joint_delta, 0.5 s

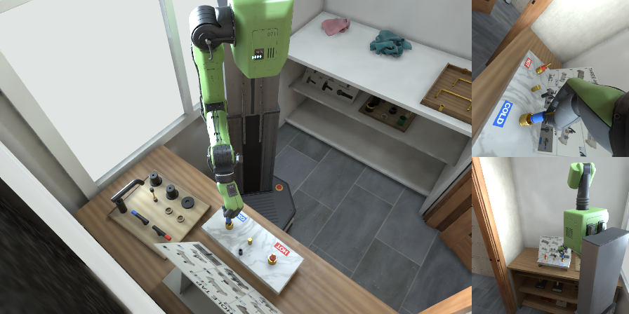R joints -7 0 113 -64 -30, 455 -177 174, 14 -31 -94, 91 41 0, 0, tips 15 38 124, 16 55 125, 6 45 63, -11 43 55. Torso joints 932. Camera 971 -190 1160, -61 6 -79, 14 99 -3

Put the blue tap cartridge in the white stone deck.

R470500486582503501t502517494i502485494m500500501r500500500
